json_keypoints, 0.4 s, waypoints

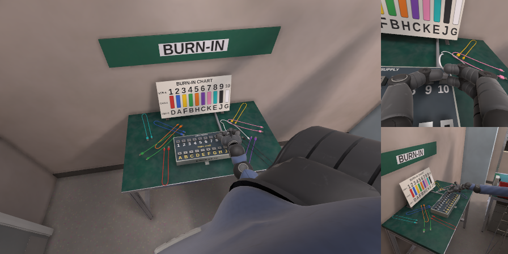R 536 -625 87, 70 -51 -50, -54 -84 10, 3, tips 0 -15 159, 15 7 158, -15 15 162. Base. Head -35 50. Camera 113 -50 952, 53 -36 -77, -57 -82 0
{"arm": {"points": [452.2, -564.4, 147.1, 542.5, -615.6, 85.7, 530.0, -635.0, 88.0], "thumb": [0.0, -14.5, 158.7], "index": [15.2, 7.4, 157.5], "middle": [-15.2, 14.9, 161.8]}, "base": [0.0, 0.0, 0.000], "head": [-0.610, 0.874]}

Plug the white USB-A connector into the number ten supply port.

{"arm": {"points": [452.9, -563.6, 141.3, 541.7, -616.9, 79.9, 530.8, -633.6, 81.9], "thumb": [0.0, -7.2, 154.4], "index": [15.2, 4.9, 156.3], "middle": [-15.2, 4.3, 156.0]}, "base": [0.2, -0.1, 0.001], "head": [-0.607, 0.873]}
